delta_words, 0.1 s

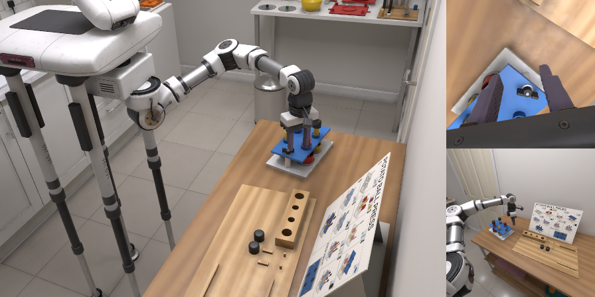R 198 804 1129, 1 100 0, -94 0 -35, 46. Base. Camera 967, -3 58 81, 100 6 0

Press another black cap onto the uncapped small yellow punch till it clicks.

R left 31 down 21 near 54 B500500500
